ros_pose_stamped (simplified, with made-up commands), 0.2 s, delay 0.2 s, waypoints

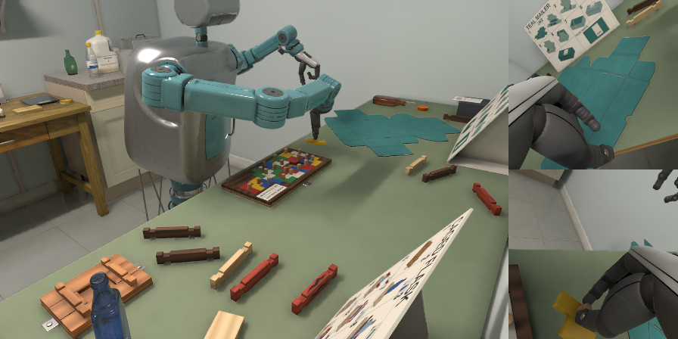R 461 165 854, 1 0 -100, -30 95 0, 1, tips 15 34 124, 16 57 126, 7 43 69. L 381 439 974, 0 0 -100, -100 0 0, 12, tips 15 -27 125, 15 -66 126, 6 -44 74. Base. Camera 657 -1071 1310, -30 85 -43, 95 32 -3
right_pose: {position: {x: 0.4612, y: 0.1649, z: 0.8541}, orientation: {x: -0.151, y: 0.989, z: -0.001, w: 0.003}}
right_gripper: {position: 0.0010}
right_thumb: {thumb_x: 0.0152, thumb_y: 0.0340, thumb_z: 0.1241}
right_index: {index_x: 0.0164, index_y: 0.0567, index_z: 0.1256}
right_middle: {middle_x: 0.0066, middle_y: 0.0433, middle_z: 0.0692}
left_pose: {position: {x: 0.3806, y: 0.4395, z: 0.9739}, orientation: {x: 0.707, y: -0.707, z: 0.001, w: 0.000}}
left_gripper: {position: 0.0123}
left_thumb: {thumb_x: 0.0152, thumb_y: -0.0274, thumb_z: 0.1248}
left_index: {index_x: 0.0151, index_y: -0.0660, index_z: 0.1255}
left_middle: {middle_x: 0.0062, middle_y: -0.0436, middle_z: 0.0744}
base: {forward: 0.0000, left: 0.0000, turn_left: 0.000}

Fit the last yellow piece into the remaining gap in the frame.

right_pose: {position: {x: 0.4456, y: 0.1204, z: 0.8601}, orientation: {x: -0.270, y: 0.963, z: -0.003, w: -0.001}}
right_gripper: {position: 0.0000}
right_thumb: {thumb_x: 0.0150, thumb_y: 0.0383, thumb_z: 0.1238}
right_index: {index_x: 0.0166, index_y: 0.0523, index_z: 0.1247}
right_middle: {middle_x: 0.0066, middle_y: 0.0432, middle_z: 0.0690}
left_pose: {position: {x: 0.3806, y: 0.4397, z: 0.9736}, orientation: {x: 0.707, y: -0.707, z: 0.000, w: 0.000}}
left_gripper: {position: 0.0128}
left_thumb: {thumb_x: 0.0153, thumb_y: -0.0272, thumb_z: 0.1248}
left_index: {index_x: 0.0149, index_y: -0.0662, index_z: 0.1254}
left_middle: {middle_x: 0.0065, middle_y: -0.0439, middle_z: 0.0746}
